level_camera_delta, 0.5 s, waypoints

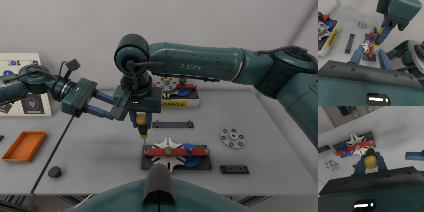R -49 337 258, 0 100 -1, -100 0 10, 29. L -139 322 300, 88 46 -8, -7 -4 -100, 46. Base. Head 0 46. Camera 565, 0 72 70, 100 0 0

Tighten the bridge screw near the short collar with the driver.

R498506500501553499471 L500500500500500501500 B500500500 E505495
